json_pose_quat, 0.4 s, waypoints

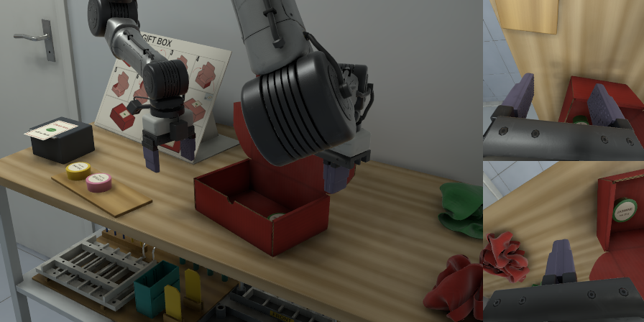R 251 -226 1022, 0 0 -100, -40 92 0, 0. L 21 83 967, 0 0 -100, 91 40 0, 78. Base. Camera -171 -1025 1472, 27 87 -42, 95 -30 0
{"right": {"position": [0.251, -0.226, 1.022], "rotation": [0.001, 0.205, -0.979, 0.002], "gripper": 0.000}, "left": {"position": [0.021, 0.083, 0.967], "rotation": [0.001, 0.546, 0.838, 0.001], "gripper": 0.078}, "base": [0.000, 0.000, 0.000]}

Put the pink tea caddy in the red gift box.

{"left": {"position": [-0.085, 0.175, 0.956], "rotation": [0.000, 0.546, 0.838, 0.002]}}
